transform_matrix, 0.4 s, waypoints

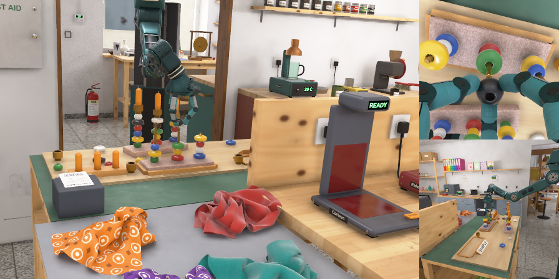R 591 227 182, 0 0 -100, 24 -97 0, 24, tips 0 -20 152, 18 10 152, -17 10 152. Base. Camera 2102 447 525, -96 -7 -26, -9 99 6
matrix: 0.972 0.236 0.003 0.591 0.236 -0.972 0.003 0.227 0.004 -0.002 -1.000 0.182; gripper: 0.024; thumb: 0.000 -0.020 0.152; index: 0.018 0.010 0.152; middle: -0.017 0.010 0.152
base: 0.000 0.000 0.000

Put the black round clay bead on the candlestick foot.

matrix: 0.974 0.228 0.005 0.590 0.228 -0.974 0.004 0.227 0.006 -0.003 -1.000 0.162; gripper: 0.009; thumb: 0.000 -0.005 0.145; index: -0.003 -0.002 0.140; middle: 0.004 0.000 0.140
base: 0.000 0.000 0.001
